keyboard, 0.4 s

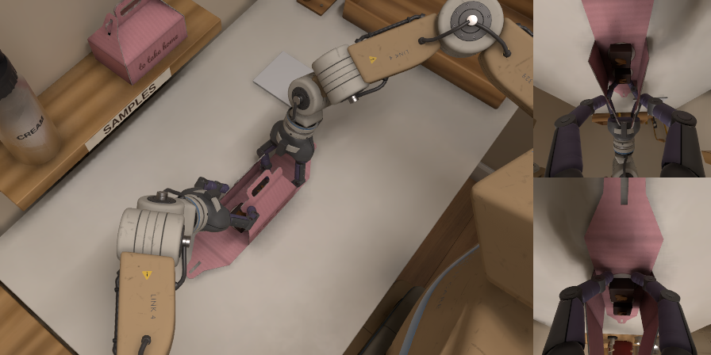R 34 984 476, -25 94 -25, 74 2 -67, 25, tips 0 -21 146, 0 21 148. L -38 892 390, 43 76 48, -75 0 66, 47, tips 0 34 145, 0 -30 146. Base. Camera 1003, 1 90 44, 100 -2 0

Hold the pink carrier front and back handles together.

R> thumb 0 -1 0 index 0 0 -1 L> x38 thumb 0 -11 -2 index 0 10 -1
